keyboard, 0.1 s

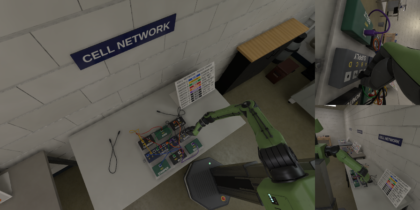R 265 1194 322, -75 64 18, -18 7 -98, 2, tips 16 34 125, 16 57 126, 7 45 63, -10 43 56. Base. Camera 2116, 2 91 42, 100 -2 0

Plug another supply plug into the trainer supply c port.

> w1 x2 index 1 -1 0
